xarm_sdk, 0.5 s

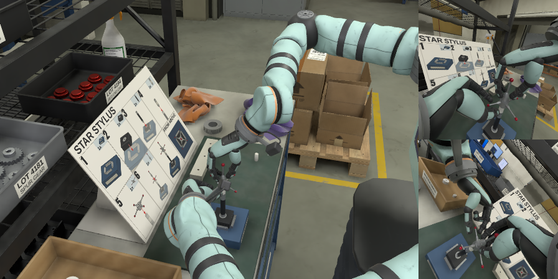R 453 -10 1050, -1 0 -100, 97 25 -1, 7, tips 10 29 104, 21 52 105, 5 45 103. L 468 24 1031, -40 -72 -57, -87 49 0, 7, tips 12 -25 105, 13 -53 106, 5 -37 62. Base. Camera 284 649 1649, 24 -77 -59, -96 -28 -2
right.set_servo_cartesian([453.4, -10.4, 1049.8, -179.6, 0.2, 104.3])
right.set_gripper_position(69)
right.move_thumb(10.3, 29.3, 103.6)
right.move_index(21.1, 52.1, 105.4)
right.move_middle(5.2, 44.9, 103.4)
left.set_servo_cartesian([468.2, 23.6, 1031.5, -179.8, -55.3, -119.6])
left.set_gripper_position(75)
left.move_thumb(12.4, -25.4, 104.6)
left.move_index(12.7, -53.2, 105.5)
left.move_middle(5.4, -37.1, 62.3)
base.move(0.0, 0.0, 0.0)

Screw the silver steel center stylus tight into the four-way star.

right.set_servo_cartesian([454.9, -13.5, 1050.5, -179.4, 0.1, 166.2])
right.set_gripper_position(135)
right.move_thumb(10.3, 26.8, 103.6)
right.move_index(21.1, 54.5, 105.2)
right.move_middle(5.2, 49.6, 103.3)
left.set_servo_cartesian([468.2, 22.1, 1031.5, -179.9, -55.3, -119.5])
left.set_gripper_position(78)
left.move_thumb(12.3, -25.2, 104.7)
left.move_index(12.5, -53.4, 105.4)
left.move_middle(5.4, -37.0, 61.8)
base.move(0.1, 0.2, 0.0)
